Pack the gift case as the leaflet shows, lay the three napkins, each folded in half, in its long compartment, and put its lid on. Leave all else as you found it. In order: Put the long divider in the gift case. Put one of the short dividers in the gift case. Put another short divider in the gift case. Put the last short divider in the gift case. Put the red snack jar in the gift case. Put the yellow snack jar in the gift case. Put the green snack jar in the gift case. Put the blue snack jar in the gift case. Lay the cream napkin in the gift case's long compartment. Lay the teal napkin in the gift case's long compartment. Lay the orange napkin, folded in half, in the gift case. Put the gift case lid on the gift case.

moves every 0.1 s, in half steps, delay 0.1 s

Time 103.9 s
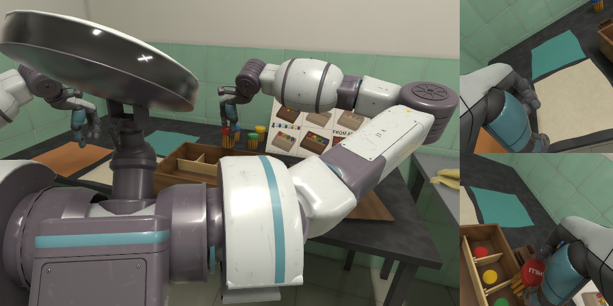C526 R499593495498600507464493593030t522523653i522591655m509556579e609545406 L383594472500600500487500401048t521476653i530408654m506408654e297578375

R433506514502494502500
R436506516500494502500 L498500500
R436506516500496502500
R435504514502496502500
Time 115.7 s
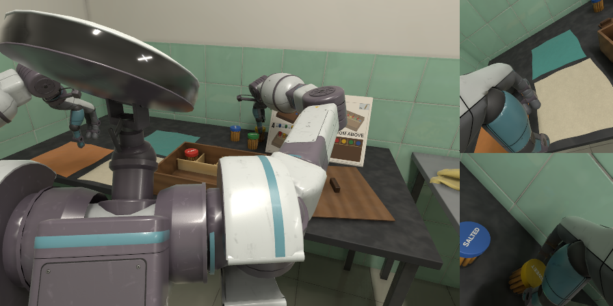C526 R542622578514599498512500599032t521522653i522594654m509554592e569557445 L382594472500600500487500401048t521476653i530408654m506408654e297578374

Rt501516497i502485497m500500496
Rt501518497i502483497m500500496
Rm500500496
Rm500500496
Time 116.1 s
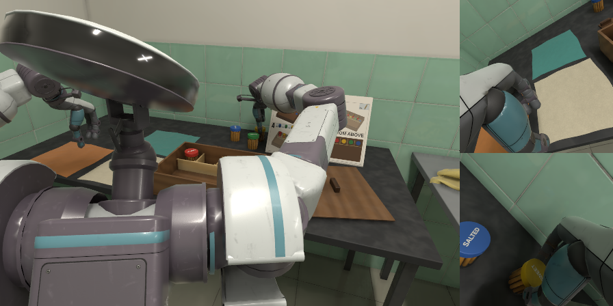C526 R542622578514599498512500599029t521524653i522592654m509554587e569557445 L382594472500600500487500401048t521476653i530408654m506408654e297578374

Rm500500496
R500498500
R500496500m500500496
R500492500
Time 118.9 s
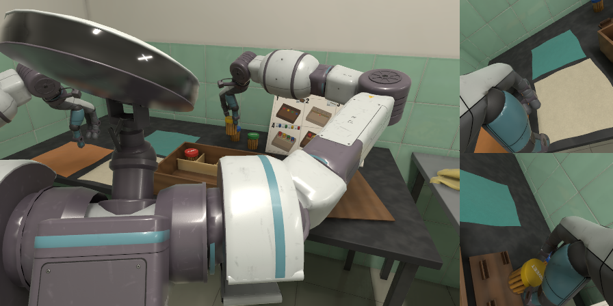C526 R503593525513599508454499589030t521524653i522592654m509556578e594542422 L382594472500600500487500401048t521476653i530408654m506408654e297578374

R448502424496466501500
R448504426498466500500e513512492
R451506430498468500500
R456512437498472500500
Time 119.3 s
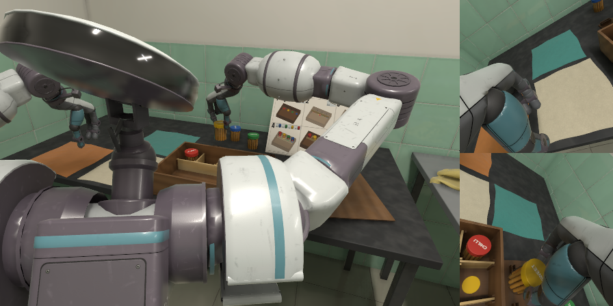C526 R492593510511599510435500576030t521524653i522592654m509556578e597542419 L382594472500600500487500401048t521476653i530408654m506408654e297578374

R462518446498476502500
R472526456498482502500
R480534469498486500500
R489540482498492500500
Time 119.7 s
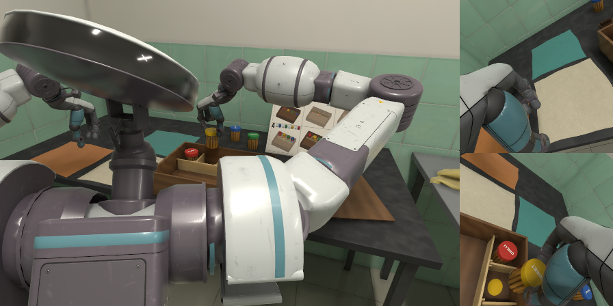C526 R485597499509599511424500565030t521524653i522592654m509556578e599544418 L382594472500600500487500401048t521476653i530408654m506408654e297578374

R492542491498496500500e503522506
R497544496
R500544498
R500544500
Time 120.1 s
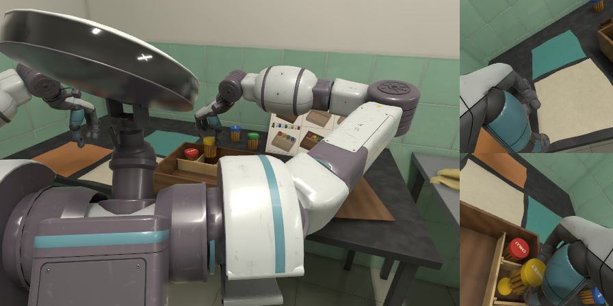C526 R484606497509599511422500563030t521524653i522592654m509556578e599548419 L382594472500600500487500401048t521476653i530408654m506408654e297578374

R500542500
R500538500
R500534500
R500528500
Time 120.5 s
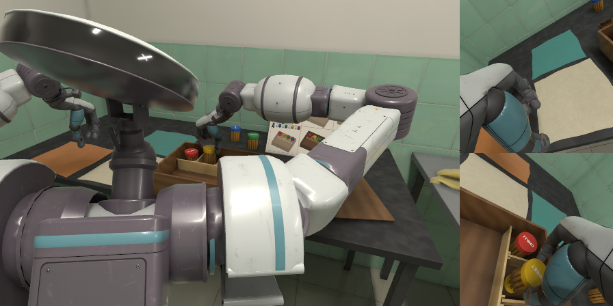C526 R484614497509599511422500563030t521524653i522592654m509556578e600550420 L382594472500600500487500401048t521476653i530408654m506408654e297578374

R500522500
R500516500e502514502
R500512500
R500510500
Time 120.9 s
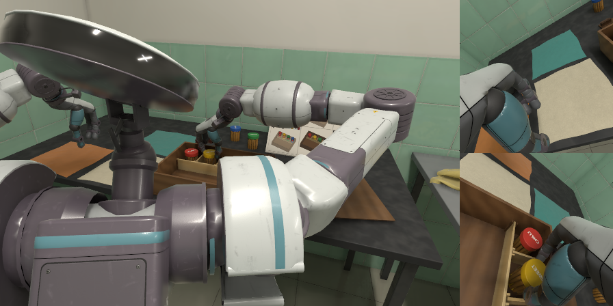C526 R484619497509599511422500563030t521524653i522592654m509556578e600552420 L382594472500600500487500401048t521476653i530408654m506408654e297578374

hold
R500504500
hold
hold
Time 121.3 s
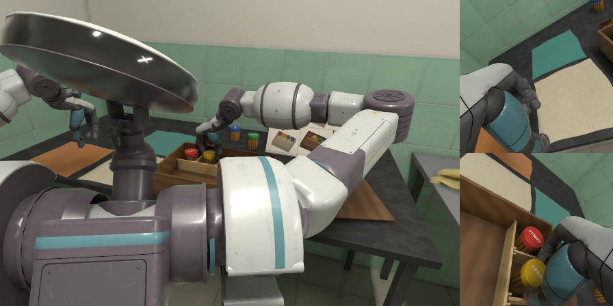C526 R484620497509599511422500563030t521524653i522592654m509556578e600553421 L382594472500600500487500401048t521476653i530408654m506408654e297578374

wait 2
R500502500t500513498i502487498
Rt500504500i501496500
Rt500499500i500501500
hold
Rt500499500
Ri500501500
Rt500498500i500502500
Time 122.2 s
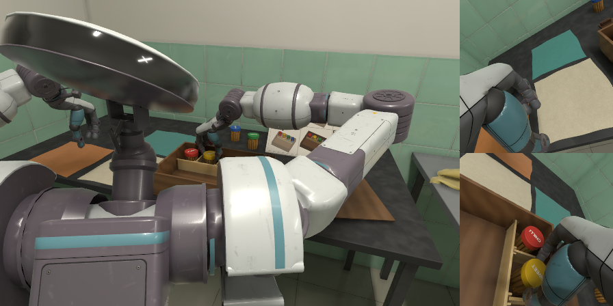C526 R484620497509599511422500563033t521522653i522594654m509556578e600554421 L382594472500600500487500401048t521476653i530408654m506408654e297578374

Ri500502500
hold
Rt500499500m500499506
Rt500499500m500499507
Rm500500507
Rm500500507
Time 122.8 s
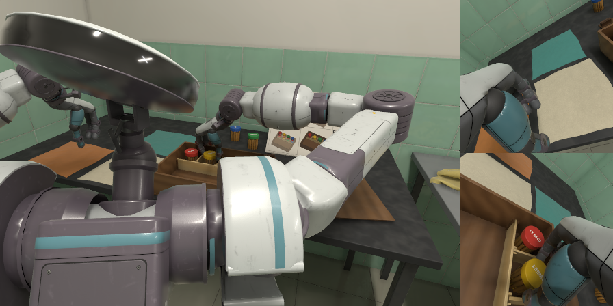C526 R484620497509599511422500563035t521520653i522596654m509555583e600554421 L382594472500600500487500401048t521476653i530408654m506408654e297578374

Rm500500506
R500498500m500499505
R500494500m500499503
R500488500
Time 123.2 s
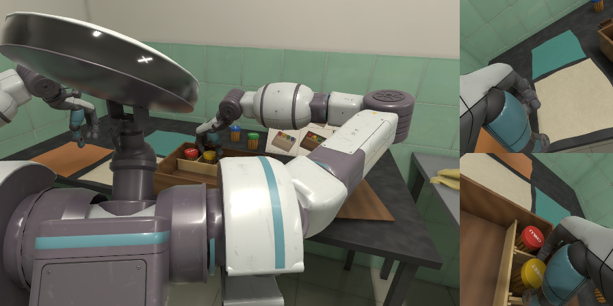C526 R484620497509599511422500563036t521520653i522596654m509555591e600554421 L382594472500600500487500401048t521476653i530408654m506408654e297578374

R500482498
R500476500
R502468500500502500500t500498500i500502500
R505460503500506500500t500495500i500505500
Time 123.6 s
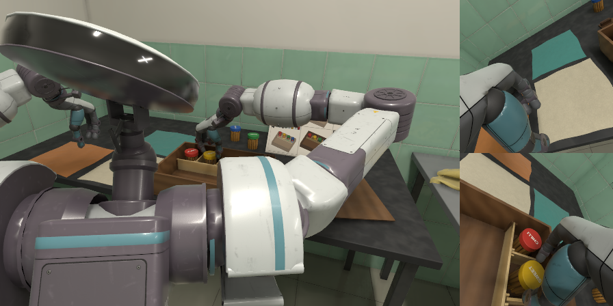C526 R484617497509599511422500563035t521520653i522596654m509554592e600552420 L382594472500600500487500401048t521476653i530408654m506408654e297578374

R507454505500508500500t500498500i500502500
R517454515500514500500t500496500i500503500e503486493
R528460530500518500500t500494500i500506500
R543474549498524502500t500493500i500508500
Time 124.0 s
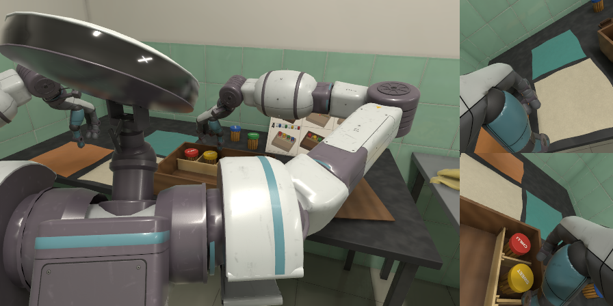C526 R486608498509599510426500567040t521516653i522600654m509554592e600548419 L382594472500600500487500401048t521476653i530408654m506408654e297578374

R554486563498526502500t500495500
R560494573498528502500i500502500
R562494574500530502500e497504505
R562496576500530502500e495506507
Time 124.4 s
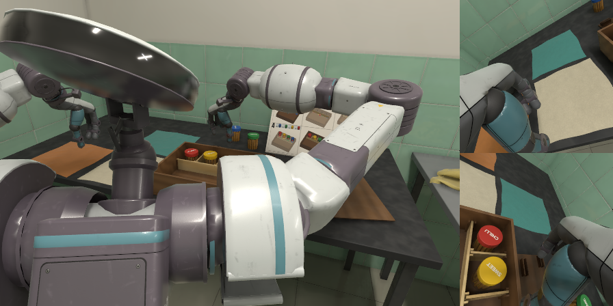C526 R496604510509599507439500579051t521509653i522607654m509554592e600547418 L382594472500600500487500401048t521476653i530408654m506408654e297578374

R562496576500530502500e492502510
R562496576500530500500e490498510
R562496576500530500500e484496515
R562500574500528502500e481500520
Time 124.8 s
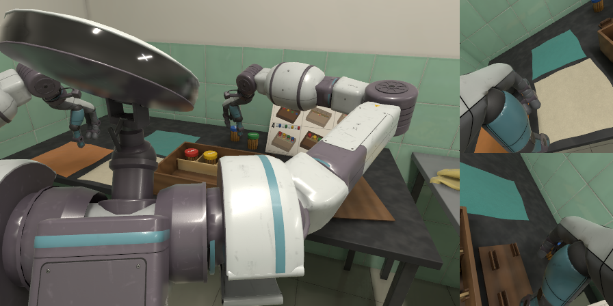C526 R509603526509600504457500590051t521509653i522607654m509554592e598548420 L382594472500600500487500401048t521476653i530408654m506408654e297578374

R558502573500528502500e481502520
R553510568500524500500
R546514561502520500500
R541520556502516500500
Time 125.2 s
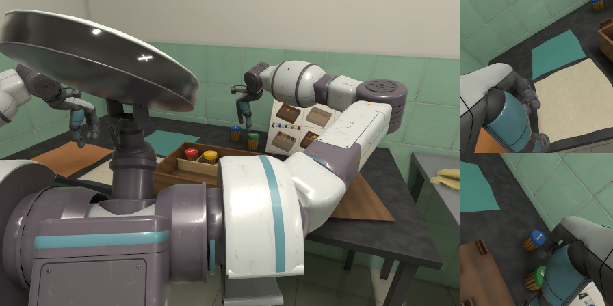C526 R521604541508600501475501597051t521509653i522607654m509554592e595548424 L382594472500600500487500401048t521476653i530408654m506408654e297578374

R536522551502514500500
R531524545502510498500
R525520538502508498500
R517514527502506500500
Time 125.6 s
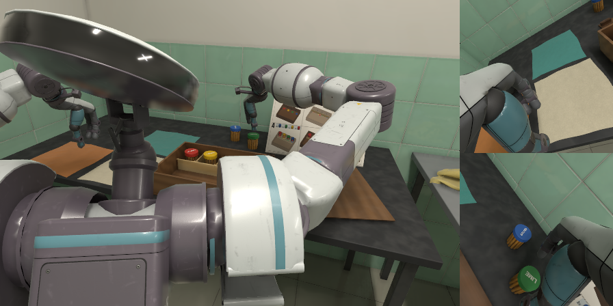C526 R528608551508600501485501599051t521509653i522607654m509554592e591549428 L382594472500600500487500401048t521476653i530408654m506408654e297578374

R509508517502504500500
R505504507
hold
hold
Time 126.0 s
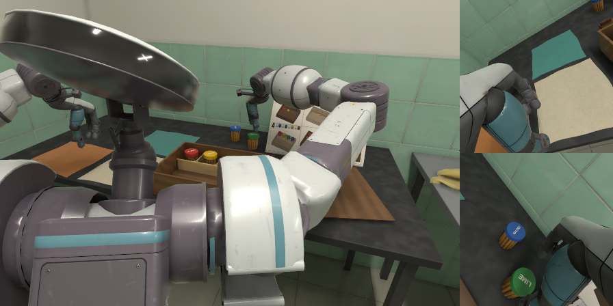C526 R531610555509600501488500599051t521509653i522607654m509554592e589550430 L382594472500600500487500401048t521476653i530408654m506408654e297578374

hold
R500506500
R500514500
R502524500
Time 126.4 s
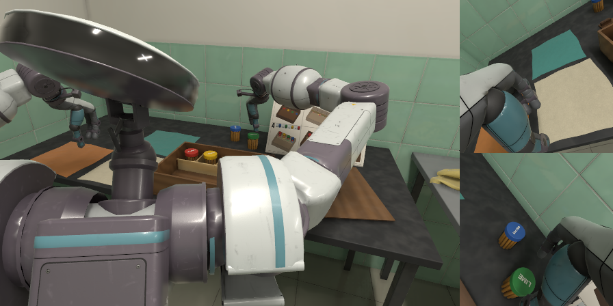C526 R531611555509600501488500599051t521509653i522607654m509554592e589550430 L382594472500600500487500401048t521476653i530408654m506408654e297578374

R502530502e503518504
R500530502
R500528500
R500526500
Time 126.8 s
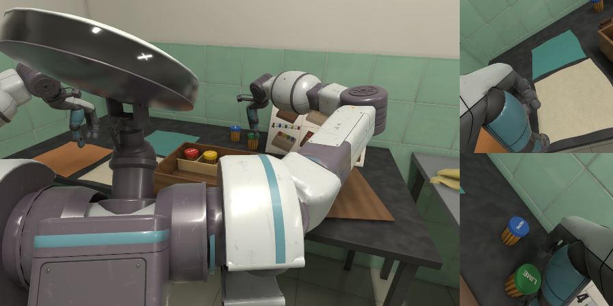C526 R531617556509600501488500599051t521509653i522607654m509554592e589553430 L382594472500600500487500401048t521476653i530408654m506408654e297578374

R500524500
R500520500
R500516500
hold
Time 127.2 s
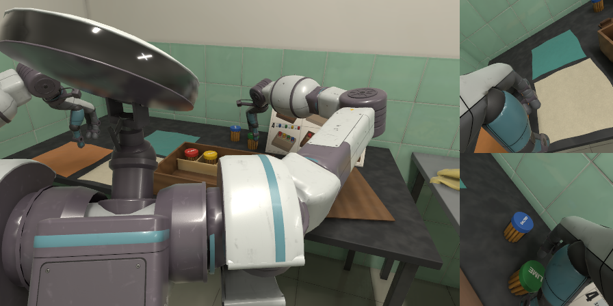C526 R531621555509600501488500599051t521509653i522607654m509554592e589555431 L382594472500600500487500401048t521476653i530408654m506408654e297578374

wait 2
Rt500502500i500497500
Rt500506500i500494500
Rt500509500i500491500
Rt500511500i500490500
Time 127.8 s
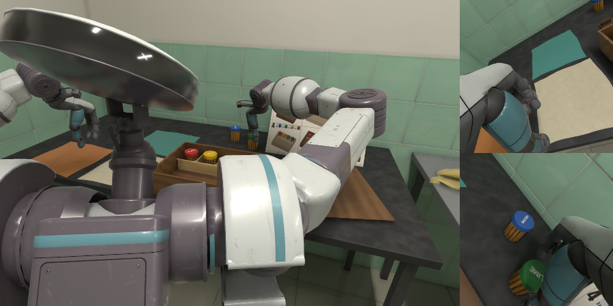C526 R531622555509600501488500599047t521511653i522604654m509554592e589555431 L382594472500600500487500401048t521476653i530408654m506408654e297578374

Rt500511500i500490500
Rt500502500i500496500
Rt501507499i501492499m500500497
Rt501513498i502486498m500499496
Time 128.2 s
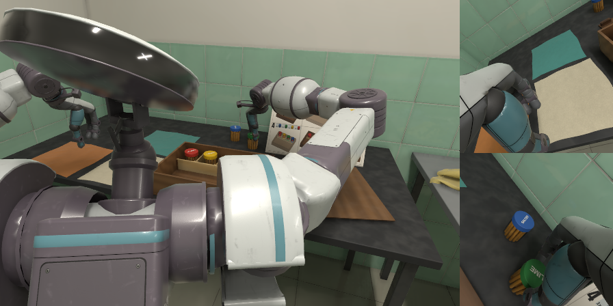C526 R531622555509600501488500599032t521522653i522594655m509554592e589555431 L382594472500600500487500401048t521476653i530408654m506408654e297578374

Rt501515498i502485498m500500496
Rt501518497i502483497m500500496
Ri502483497m500500496
Rt501519497m500500496
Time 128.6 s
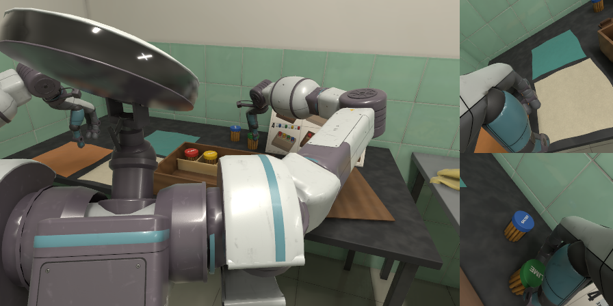C526 R531622555509600501488500599029t521523653i522591654m509554587e589555431 L382594472500600500487500401048t521476653i530408654m506408654e297578374

Rm500500496
hold
R500498500t501517497m500500496
R500496500
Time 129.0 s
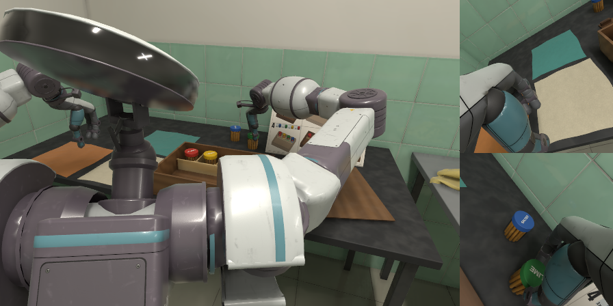C526 R531622555509600501488500599029t521523653i522591654m509554582e589555431 L382594472500600500487500401048t521476653i530408654m506408654e297578374

R500492500t501516497i502484497m500501498
R500486500t501515497i502485497m500502499
R500478498i502485498m500502499
R498468498
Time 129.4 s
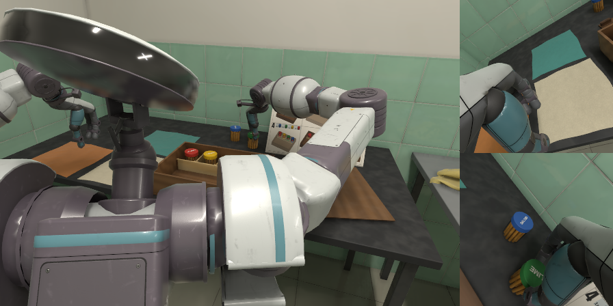C526 R531620555509600501488500599030t521523653i522591654m509555579e589554431 L382594472500600500487500401048t521476653i530408654m506408654e297578374

R498458498t501516497i502484497
R498450498
R499446496t501514498i502485497e499482496
R497442494i502486498e501484494
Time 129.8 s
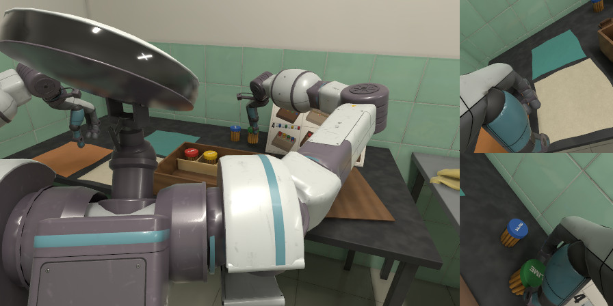C526 R531613555509600501488500599030t521523653i522591655m509556579e589551430 L382594472500600500487500401048t521476653i530408654m506408654e297578374

R493444483500496500500t501514498e506486491
R486450470498490500500i502487498
R480450455500484500500t501513498
R473456440500480500500i501488498
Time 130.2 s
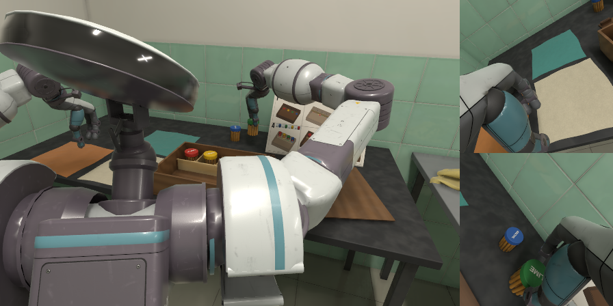C526 R530602552509600501485500599030t521523653i522591655m509556579e591548428 L382594472500600500487500401048t521476653i530408654m506408654e297578374

R469466428500476500500t501512498
R468474424498472500500
R467486421498470500500
R465492419498468500500e536512465
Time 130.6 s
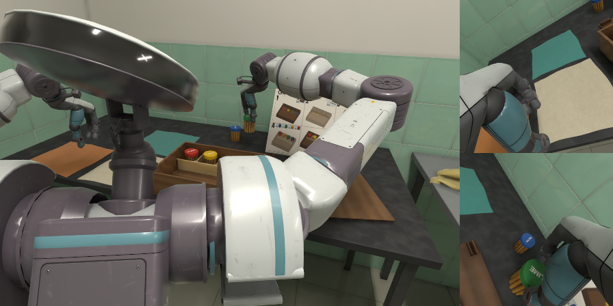C526 R524594538509600503469499595031t521523653i522591655m509556579e597545421 L382594472500600500487500401048t521476653i530408654m506408654e297578374

R465500417498468500500
R465502417498468500500
R465502417498468500500
R465500419498466500500
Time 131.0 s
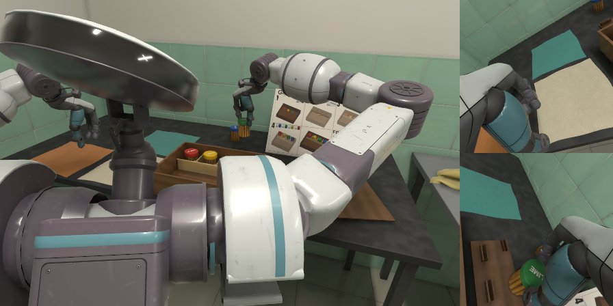C526 R517593522508600505449499586031t521523653i522591655m509556579e604547413 L382594472500600500487500401048t521476653i530408654m506408654e297578374

R465502421496468501500e524516475
R466506423496470501500
R471512430496476501500
R475514439498480502500
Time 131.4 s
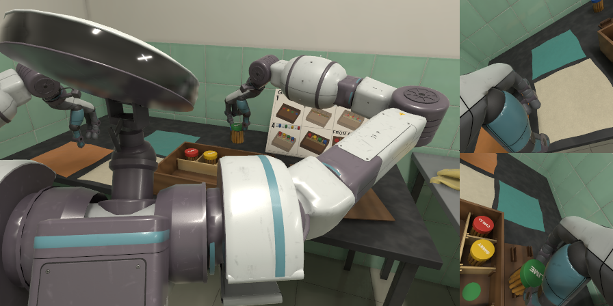C526 R510593505507600507431500573031t521523653i522591655m509556579e609550408 L382594472500600500487500401048t521476653i530408654m506408654e297578374

R479520449498486502500
R482524456498490500500
R486530466498492500500
R490532477498494500500e509518494
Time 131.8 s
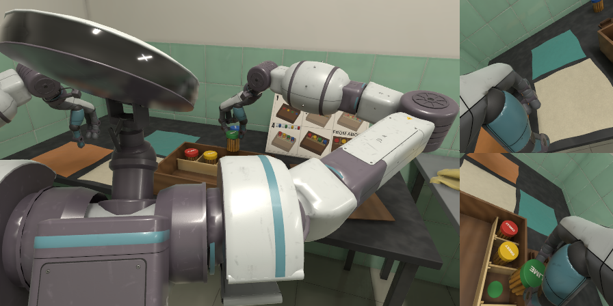C526 R505597494506600507424500565031t521523653i522591655m509556579e612551405 L382594472500600500487500401048t521476653i530408654m506408654e297578374

R496538487
R497540494
R498542498
R500542500
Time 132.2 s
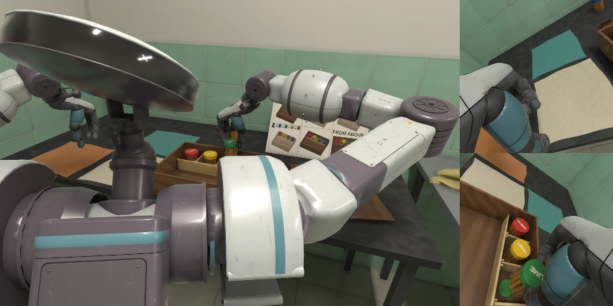C526 R504604491506600507422500563031t521523653i522591655m509556579e613554404 L382594472500600500487500401048t521476653i530408654m506408654e297578374

R500542500
R500538500
R500534500
R500530500
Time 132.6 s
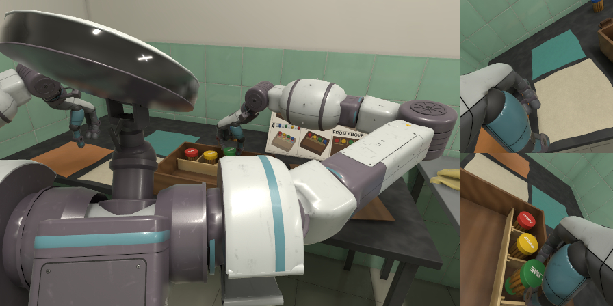C526 R503613491506600506422500563031t521523653i522591655m509556579e613556404 L382594472500600500487500401048t521476653i530408654m506408654e297578374

R500524500e502516502
R500518500
R500512500
R500510498
